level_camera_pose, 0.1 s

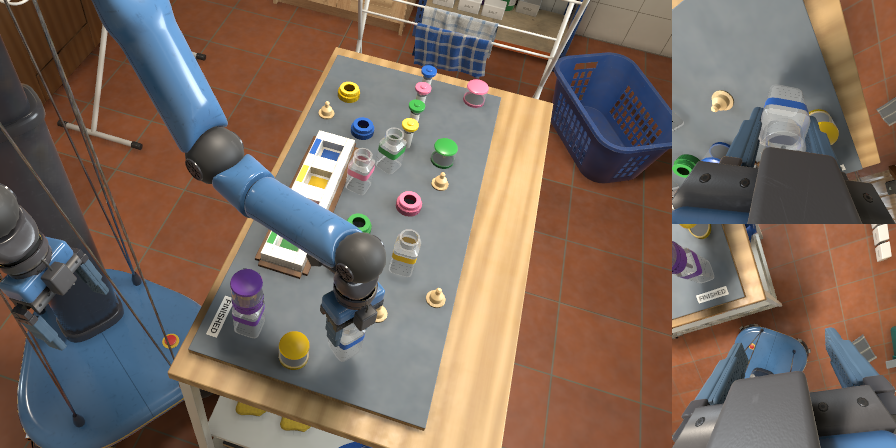R -332 869 464, 30 95 -13, -39 0 -92, 94. L 93 984 513, 0 100 0, -83 0 -56, 49. Base. Camera 1950, 6 80 60, 100 -7 0
R417717366530595487461500408094 L523746378500600500417500444049 B500500500

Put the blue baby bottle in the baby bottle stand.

L523743391500600501421500438041
